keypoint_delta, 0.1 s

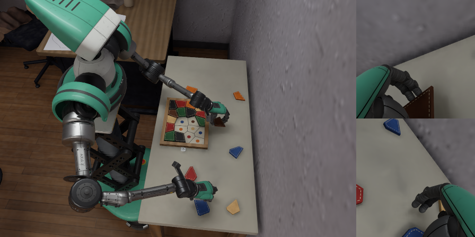R 99 1151 469, -2 100 0, 94 2 34, 68, tips 15 5 124, 24 88 125, 6 88 125, -10 41 66, -22 39 60. L 206 1134 849, 7 100 1, -95 7 -29, 42, tips 16 -17 125, 23 -74 125, 6 -73 125, -10 -41 58, -22 -41 53. Base. Camera 1196, 0 79 61, 100 0 0

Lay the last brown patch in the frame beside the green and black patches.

R505509471501502497508498504t500500500i500500500m500500500r500500500l501500499 L433493515522501508493499500t500491499i500503500m500504499r499499499l500499500 B500500500
